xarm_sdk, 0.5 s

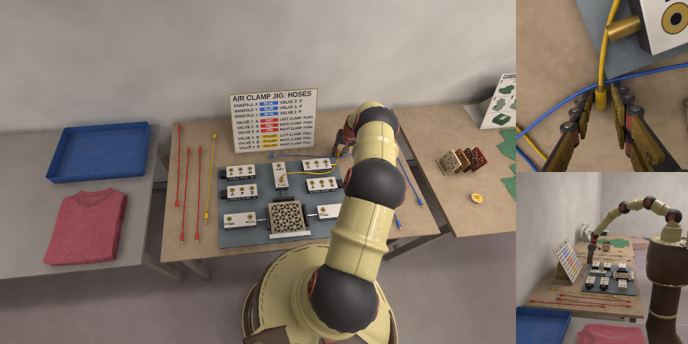R 648 -453 26, 12 -7 -99, 50 86 1, 28. Base. Camera 45 165 1102, 49 -14 -86, -29 -96 0
arm.set_servo_cartesian([647.9, -453.1, 25.6, 179.7, 7.9, 149.8])
arm.set_gripper_position(179)
base.move(0.0, 0.0, 0.0)

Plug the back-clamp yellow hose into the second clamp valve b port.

arm.set_servo_cartesian([640.0, -449.8, 28.6, 179.7, 0.9, 147.2])
